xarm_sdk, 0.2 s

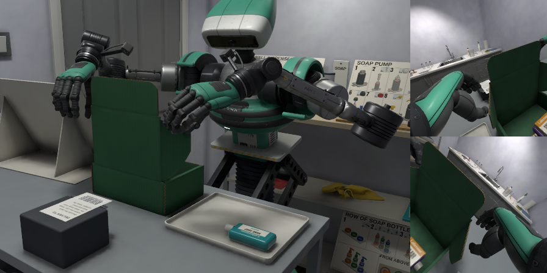R 645 -126 209, 17 15 -97, 90 38 22, 48, tips 15 16 124, 21 78 125, 4 78 125, -12 79 122, -28 81 109. L 612 161 215, 30 -50 -82, -92 8 -38, 48, tips 15 -15 124, 21 -78 125, 4 -78 125, -12 -79 121, -27 -81 109. Base. Camera 1253 696 408, -78 -57 -25, -59 81 2
right.set_servo_cartesian([645.3, -126.4, 209.4, 167.5, -4.0, 113.5])
right.set_gripper_position(421)
right.move_thumb(15.2, 15.6, 124.1)
right.move_index(20.9, 78.0, 125.1)
right.move_middle(3.8, 78.4, 125.2)
right.move_ring(-12.4, 79.0, 121.8)
right.move_little(-27.5, 80.9, 109.2)
left.set_servo_cartesian([612.1, 160.6, 214.7, -154.8, -25.6, -106.6])
left.set_gripper_position(425)
left.move_thumb(14.9, -15.3, 124.3)
left.move_index(20.7, -78.4, 125.3)
left.move_middle(4.0, -78.1, 125.0)
left.move_ring(-12.5, -79.3, 121.3)
left.move_little(-27.0, -80.8, 109.4)
base.move(0.0, 0.0, 0.0)

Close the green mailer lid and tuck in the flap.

right.set_servo_cartesian([644.4, -123.8, 209.0, 167.2, -5.0, 112.8])
right.set_gripper_position(422)
right.move_thumb(15.3, 15.4, 124.1)
right.move_index(20.8, 78.1, 125.2)
right.move_middle(3.8, 77.7, 124.7)
right.move_ring(-12.5, 78.5, 121.8)
right.move_little(-27.5, 81.2, 109.3)
left.set_servo_cartesian([612.5, 158.0, 214.2, -155.2, -25.8, -106.5])
left.set_gripper_position(428)
left.move_thumb(15.1, -14.9, 124.3)
left.move_index(20.7, -78.6, 125.3)
left.move_middle(4.1, -77.9, 125.1)
left.move_ring(-12.5, -79.4, 121.2)
left.move_little(-27.0, -81.5, 109.4)
